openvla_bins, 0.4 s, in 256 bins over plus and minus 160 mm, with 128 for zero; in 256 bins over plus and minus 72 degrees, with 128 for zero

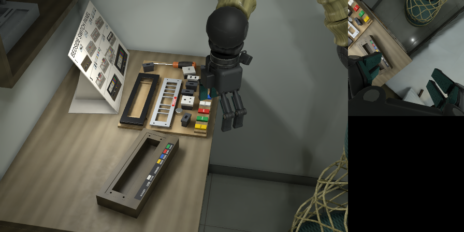R 110 -9 1052, 0 76 65, 38 61 -70, 112. Base. Camera 1868, 0 -76 -65

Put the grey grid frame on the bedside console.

108 131 157 127 124 120 255 128 128 128
